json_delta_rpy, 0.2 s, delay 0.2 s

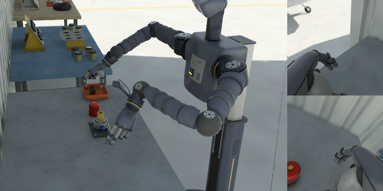R 501 -426 128, 16 13 -98, 94 -32 11, 67, tips 15 6 124, 24 88 125, 7 88 125, -10 40 66, -21 39 60. L 608 208 184, 44 -22 -87, -45 -89 -1, 61, tips 15 -9 124, 24 -85 125, 7 -85 125, -10 -41 66, -21 -39 60. Base. Camera 1007 1441 962, -36 -83 -42, -92 38 4

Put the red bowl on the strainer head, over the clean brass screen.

{"right": {"position": {"x": 5.0, "y": 20.0, "z": 0.5}, "rotation": {"roll": -2.2, "pitch": 1.4, "yaw": 7.9}, "grip": 0.74, "index": {"index_x": 0.0, "index_y": 1.3, "index_z": 0.0}, "middle": {"middle_x": 0.0, "middle_y": 1.4, "middle_z": 0.0}}}
